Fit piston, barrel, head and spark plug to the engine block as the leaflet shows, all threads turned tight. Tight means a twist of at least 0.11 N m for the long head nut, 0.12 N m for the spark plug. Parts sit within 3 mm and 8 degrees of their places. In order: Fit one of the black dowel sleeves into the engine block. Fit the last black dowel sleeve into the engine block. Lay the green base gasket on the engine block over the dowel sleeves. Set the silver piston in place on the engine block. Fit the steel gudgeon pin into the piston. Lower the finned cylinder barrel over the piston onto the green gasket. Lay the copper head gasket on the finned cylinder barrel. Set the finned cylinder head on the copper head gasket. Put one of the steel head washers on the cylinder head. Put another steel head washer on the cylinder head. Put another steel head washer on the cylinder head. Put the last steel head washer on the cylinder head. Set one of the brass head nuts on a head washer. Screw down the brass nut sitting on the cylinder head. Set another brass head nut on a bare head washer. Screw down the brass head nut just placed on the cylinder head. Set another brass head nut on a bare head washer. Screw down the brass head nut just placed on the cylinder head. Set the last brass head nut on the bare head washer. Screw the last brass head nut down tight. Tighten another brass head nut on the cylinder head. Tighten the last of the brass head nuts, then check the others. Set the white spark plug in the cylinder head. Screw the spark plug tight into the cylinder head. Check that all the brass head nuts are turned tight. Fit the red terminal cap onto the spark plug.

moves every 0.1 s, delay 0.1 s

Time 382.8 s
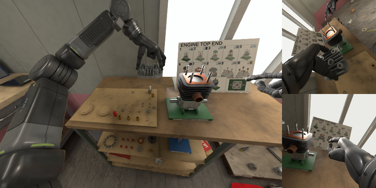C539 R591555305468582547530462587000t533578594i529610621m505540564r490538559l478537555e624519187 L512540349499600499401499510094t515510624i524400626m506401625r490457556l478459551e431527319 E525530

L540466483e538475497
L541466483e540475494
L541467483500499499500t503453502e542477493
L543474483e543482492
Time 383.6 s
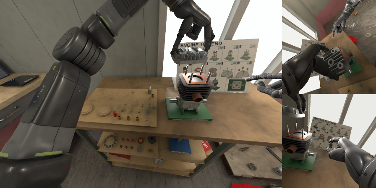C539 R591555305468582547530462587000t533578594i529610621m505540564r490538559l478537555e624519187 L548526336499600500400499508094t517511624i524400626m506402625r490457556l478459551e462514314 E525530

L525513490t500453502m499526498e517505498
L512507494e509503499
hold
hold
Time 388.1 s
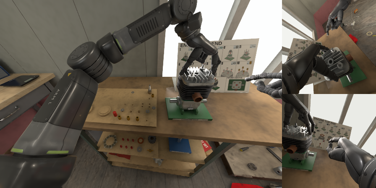C539 R591555306468582547530462587000t533578594i529610621m505540564r490538559l478537555e624519187 L554545333498600500400498508096t515513623i524396625m506398625r490457556l478459551e461523318 E525530

Li500503501
Lm500502501
L499498499t500499501i499504501
L499490499
L498481499
L498473499
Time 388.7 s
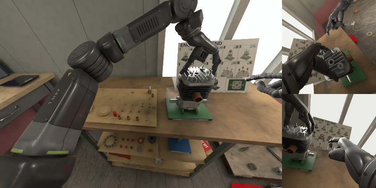C539 R591555305468582547530462587000t533578594i529610621m505540564r490538559l478537555e624519187 L554542333498600500400498508096t515512623i523399626m506399626r490457556l478459551e462521317 E525530

L498470499t500499501
L499472499i501497500m500496500r500502504l500500503e510484490
L499479499i501496499m500495499r500501504l500501503
L499488499r500502507l501502506
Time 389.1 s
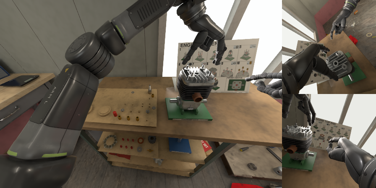C539 R591555305468582547530462587000t533578594i529610621m505540564r490538559l478537555e624519187 L554532333498600500400498508096t515511623i523398626m506398626r490458558l478459553e465517315 E525530

hold
Li500499500r500500504l500500503
Lr500500502l500500502
Li500499500r500500502
Lm500501500
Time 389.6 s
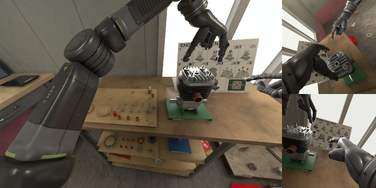C539 R591555306468582547530462587000t533578594i529610621m505540564r490538559l478537555e624519187 L554531333498600500400498508096t515511623i524396625m506395625r490459565l478461559e466515314 E525530

Li497499500m499515500
Lt500501500i494498499m498546484
Li493498499m499553465
Li495499499m501539453r500500501l501500501
Lm502516467
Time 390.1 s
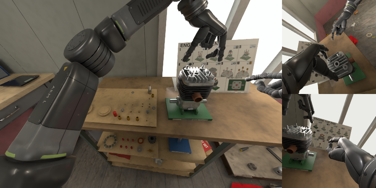C539 R591555306468582547530462587000t533578594i529610621m505540564r490538559l478537555e624519187 L554531333498600500400498508076t515512623i517394624m505448599r490459565l478461559e466515314 E525530

Lm501504484
hold
hold
hold
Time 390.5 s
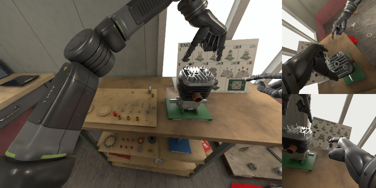C539 R591555306468582547530462587000t533578594i529610621m505540564r490538559l478537555e624519187 L554531333498600500400498508070t515512623i516397625m506456575r490459566l479461560e466515314 E525530

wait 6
L486499499t500494501i499502500
L472499499500499499500t500488501i499508500
L457501500500498499500t500486500i500511500
L450505500500497500500t500488496i500508499
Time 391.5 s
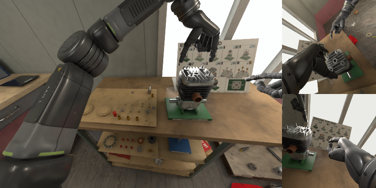C539 R591555306468582547530462587000t533578594i529610621m505540564r490538559l478537555e624519187 L545531333499600500400499507054t515500624i515407626m506456575r490459566l479461560e456517316 E525530

L448514499500496500500t500489490i500509490e446511506
L450522498500495500500t501488484i501512483e445514503
L452528498499495499500t501491486i501510484e446519501
L454531499499495499500t500489492i501509492e448523498
